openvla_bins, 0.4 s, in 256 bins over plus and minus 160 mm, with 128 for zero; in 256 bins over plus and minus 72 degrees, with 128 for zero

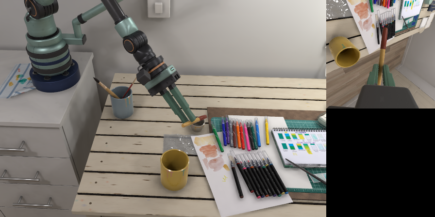R 64 25 721, 57 81 13, 74 -44 -50, 10. Camera 1462, 0 -75 -66

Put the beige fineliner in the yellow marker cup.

104 142 112 71 81 120 0
